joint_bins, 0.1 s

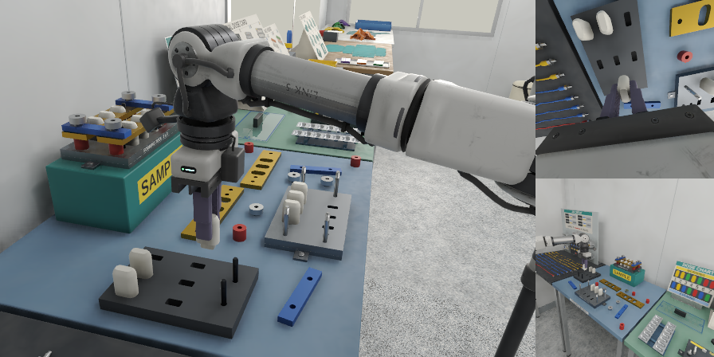R joints -68 103 85 91 77 95 -19, 745 202 114, 1 0 -100, -9 -100 -1, 18. Torso joints 596. Base. Camera 596 683 429, 13 -89 -44, -99 -16 4

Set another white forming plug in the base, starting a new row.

126 130 125 142 125 127 116 0 128 128 128 128
